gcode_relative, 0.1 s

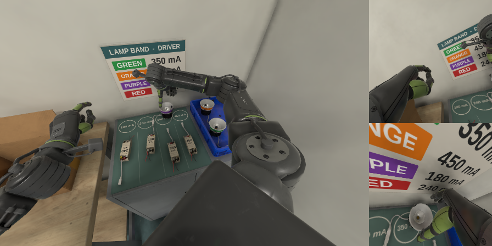R 545 -398 1035, 7 4 -100, 42 -91 0, 96, tips 15 -10 124, 21 103 125, 4 104 125, -13 104 122, -28 102 103. L 512 -56 1135, 54 -46 -71, -72 19 -67, 0, tips 33 -78 95, 29 -109 121, 5 -40 64, -10 -38 59, -22 -37 54. Base. Head -47 47. Camera 78 -60 1447, 47 -50 -73, -73 -69 0

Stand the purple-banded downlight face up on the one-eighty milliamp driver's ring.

T1 G91 G1 X1.8 Y0.1 Z-12.1 A-0.5 B1.4 C-1.6 S96.0
T2 G91 G1 X0.4 Y0.1 Z-0.2
